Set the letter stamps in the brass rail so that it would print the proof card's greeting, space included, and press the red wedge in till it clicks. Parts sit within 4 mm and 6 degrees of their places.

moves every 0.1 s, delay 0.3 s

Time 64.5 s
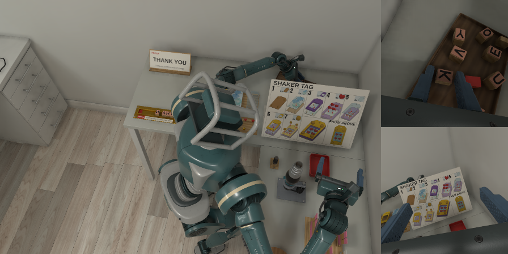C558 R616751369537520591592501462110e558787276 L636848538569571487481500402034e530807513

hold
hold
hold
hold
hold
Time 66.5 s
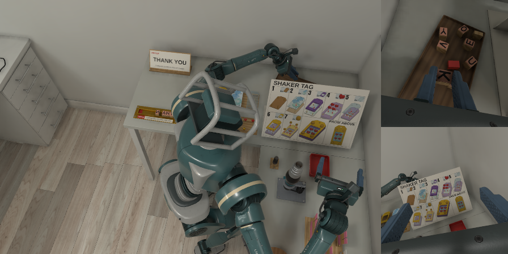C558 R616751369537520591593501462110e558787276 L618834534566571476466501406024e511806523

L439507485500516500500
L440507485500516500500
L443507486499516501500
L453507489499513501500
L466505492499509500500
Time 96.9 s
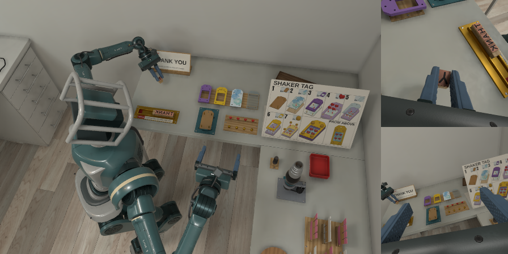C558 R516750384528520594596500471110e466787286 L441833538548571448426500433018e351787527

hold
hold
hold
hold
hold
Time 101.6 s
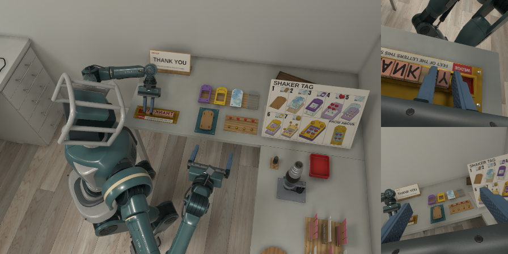C558 R512751385527520594596501472110e464787286 L429848496486571431402500520024e362808525

L507469532501481500505
L510476544502474500500
L511484551502470501503
L511488554502468501500
L511488555503468501500
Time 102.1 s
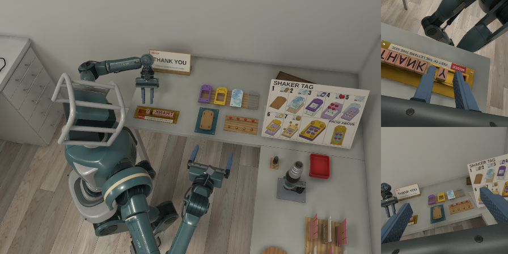C558 R512751385527520594596501472110e464787286 L431833505501572431400500499029e357799528

L511487556503467501500
L511487556503467501505
L510488557503468502500
L509488556503468502500
L509489552502470502500
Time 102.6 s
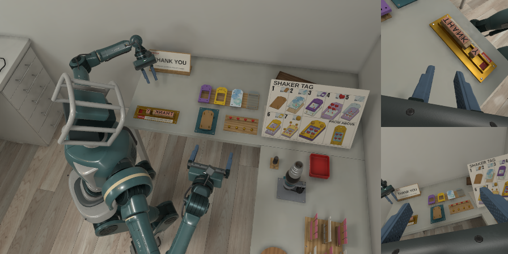C558 R512751385527520594596501472110e464787286 L437825536538575446419500441037e351790528

L507490545501475502500
L505493532501482501500
L503496519501489501503
L502499508
L501500502501499500500
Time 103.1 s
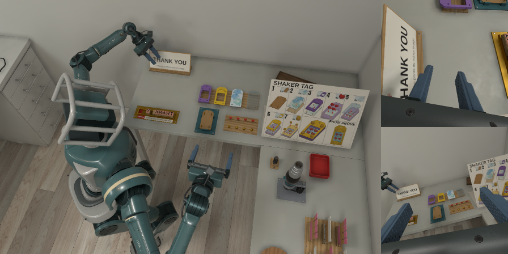C558 R512751385527520594596501472110e464787286 L442819563557578475461499408037e355790529

hold
L500500499500500500500
hold
hold
hold
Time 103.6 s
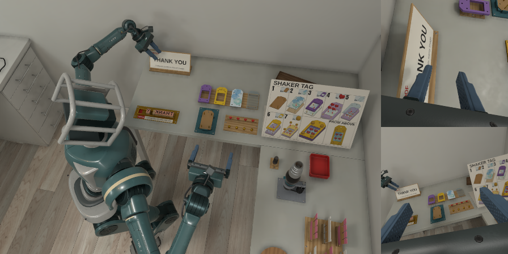C558 R512750385527520594596501472110e464787286 L442818567558579480467500406040e355790529

B501499499
B506496495
L500500500 B516491486
B528484476
B538478467
B545473461
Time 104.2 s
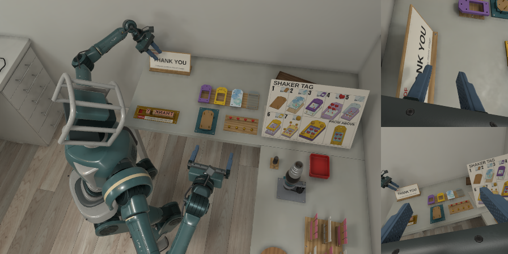C558 R514750384528520594596500471110e465787284 L446818566558579479466500406040e361790530

B550469456
B552467453
B552468454
B549470456
B543473461
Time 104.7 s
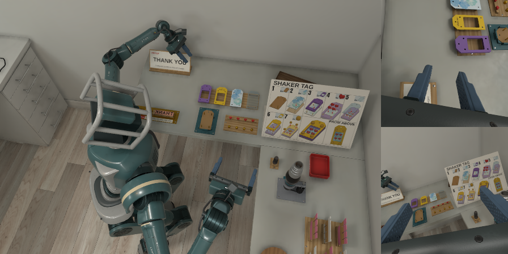C558 R538750366541520589591500458110e476787273 L496818556554579471453500412040e411790532

B536478468
B527484477
B516491486
B506497494
B508501493
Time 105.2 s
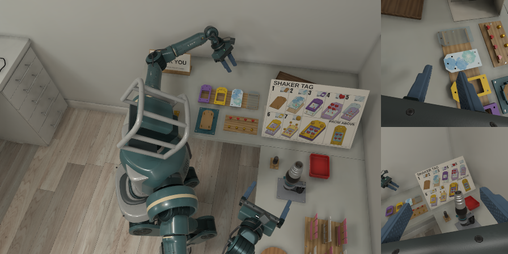C558 R560751343554520582583501445110e484787262 L547818537549579463440500420040e455790527

B519502486
B533501476
B545501468
B554501462
B559500458
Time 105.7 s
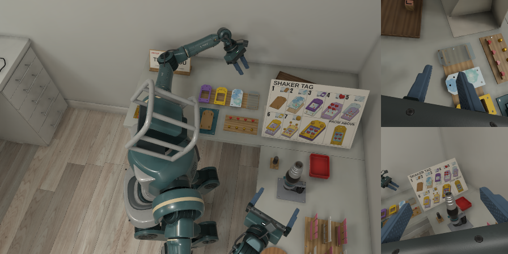C558 R565750339558520579581500441110e486787262 L561818533548579461437500423040e471790529

B562500455
B562500455
B559501458
B552501462
B544500468
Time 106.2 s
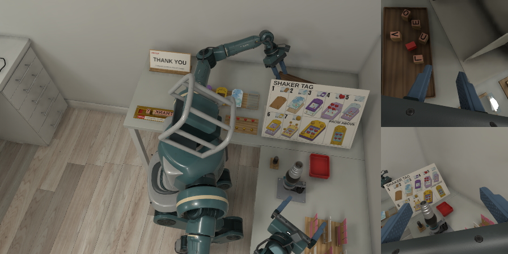C558 R586751328569520569570501429110e497787265 L613818520541579454425500434040e524790530

B534500475
B521501484
B509501493
hold
hold
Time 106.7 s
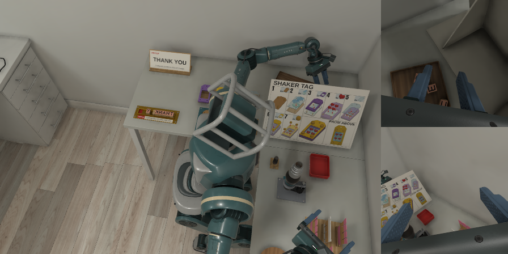C558 R602751316577520560561501421110e504787265 L653819504534579449418500443040e561790525

hold
hold
hold
L502505503502490502500
L504511506504479503500
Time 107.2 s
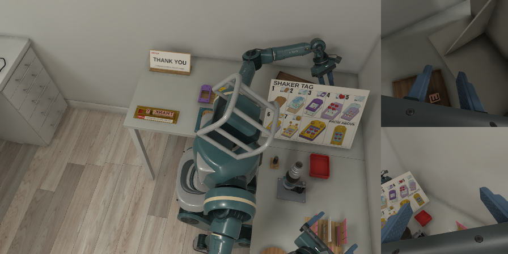C558 R602751316578520559561501420110e504787265 L654818504535579449417500444040e561790526

L505515508505473504500
L505517509505470506497
L505518509504468507500
L504517509503467507500
L504517509502468507500
